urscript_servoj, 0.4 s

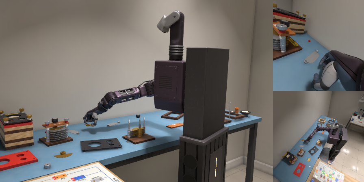R joints 68 18 -90 88 35 -52 83, 552 92 44, -1 35 -94, 99 16 5, 16, tips 13 19 90, 14 60 91, 5 36 62, -8 33 55, -17 32 51. Torso joints 646. Base. Camera -533 985 455, 63 -76 -15, -77 -64 1
servoj([1.1902, 0.3145, -1.5663, 1.5368, 0.6175, -0.8993, 1.4414])
rq_move(204)
set_thumb([0.013, 0.019, 0.090])
set_index([0.014, 0.060, 0.091])
set_middle([0.005, 0.036, 0.062])
set_ring([-0.008, 0.033, 0.055])
set_little([-0.017, 0.032, 0.051])
set_torso([0.646])
set_base([0.000, 0.000, 0.0000])

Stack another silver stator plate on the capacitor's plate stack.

servoj([1.1854, 0.1608, -1.5510, 1.3512, 0.5472, -0.9695, 1.5702])
rq_move(203)
set_thumb([0.014, 0.019, 0.090])
set_little([-0.018, 0.033, 0.051])
set_base([0.000, 0.000, 0.0002])
